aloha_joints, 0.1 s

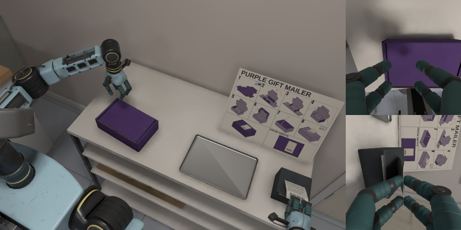R joints 154 117 -135 61 122 -52 -70, 441 -720 132, 93 3 -38, 37 1 93, 0, tips 19 -6 130, 19 7 130, -19 6 131, -19 -7 131. L joints 89 15 -73 66 82 -105 133, 553 69 177, 0 0 -100, -12 -99 0, 36, tips 19 26 131, 19 -26 131, -19 -26 131, -19 26 131. Torso joints 636. Base. Camera -44 -445 1029, 56 24 -80, 44 -90 3
[1.547, 0.259, -1.278, 1.159, 1.431, -1.826, 2.325, 0.32, 0.019, 0.026, 0.131, 0.019, -0.026, 0.131, -0.019, -0.026, 0.131, -0.019, 0.026, 0.131, 2.681, 2.036, -2.353, 1.056, 2.131, -0.907, -1.216, 0.00, 0.019, -0.006, 0.130, 0.019, 0.007, 0.130, -0.019, 0.006, 0.131, -0.019, -0.007, 0.131, 0.636, 0.000, 0.000, 0.000]

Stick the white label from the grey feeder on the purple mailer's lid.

[1.547, 0.256, -1.279, 1.154, 1.430, -1.824, 2.323, 0.32, 0.019, 0.026, 0.131, 0.019, -0.026, 0.131, -0.019, -0.026, 0.131, -0.019, 0.026, 0.131, 2.669, 2.030, -2.335, 1.065, 2.128, -0.912, -1.202, 0.00, 0.019, -0.003, 0.129, 0.019, 0.003, 0.129, -0.019, 0.001, 0.128, -0.019, -0.002, 0.128, 0.636, 0.000, 0.000, 0.000]
